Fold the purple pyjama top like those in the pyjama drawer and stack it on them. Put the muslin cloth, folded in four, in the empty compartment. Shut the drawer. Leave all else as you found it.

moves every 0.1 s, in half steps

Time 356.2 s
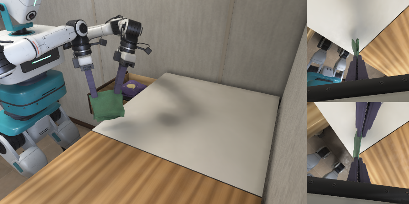C530 R442613457513599490536486408003e396554399 L463613465472592474541487410002e458564553

L502500502 B496500565
B495500571
B495499575
L500498502502498500500 B495499577
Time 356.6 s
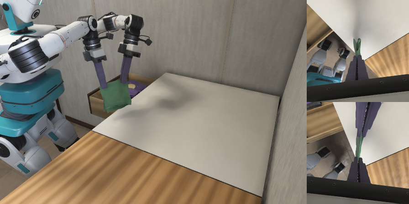C530 R448613479515599493554486417003e415554412 L466613491478592468559486420002e442564576

B495500577
B495500576
B495500574
B495500570
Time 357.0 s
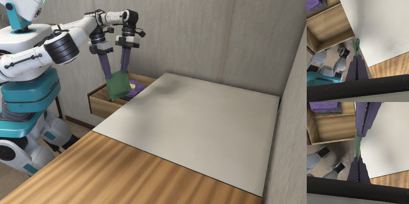C530 R448613503516599497572486432003e432554431 L463613520486592464576487437002e420564597

B495500563
L502500500 B496499555
B497499546
B498500537
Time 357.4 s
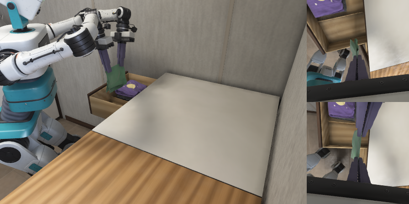C530 R444613521517599499582486445003e441554447 L456613539492592462586487451002e401564608

B499500526
R500500498 L500500500 B499500514
L502500496
R501500496
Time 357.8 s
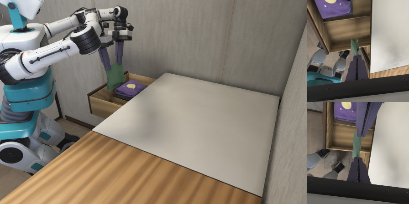C530 R443613526517599500585486450003e443554452 L454613545494592462589487455002e395564610

hold
hold
hold
R500500500 L500500500
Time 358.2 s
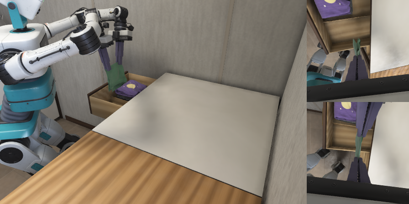C530 R443613525516599500585486449003e443554451 L454613545494592462588487455002e396564610

hold
hold
hold
R507508505 L509508505
